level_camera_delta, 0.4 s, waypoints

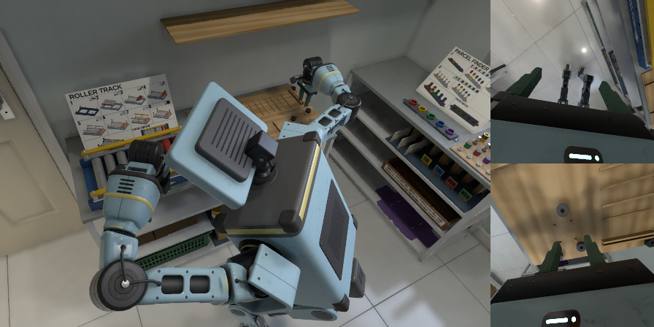R 370 1010 1327, 0 100 -1, -44 0 90, 44. L -204 814 546, 0 100 0, 31 0 95, 110. Base. Camera 1880, 5 75 66, 100 -7 0

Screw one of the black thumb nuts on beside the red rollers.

R550524540500499499500 L500500500 B500500500
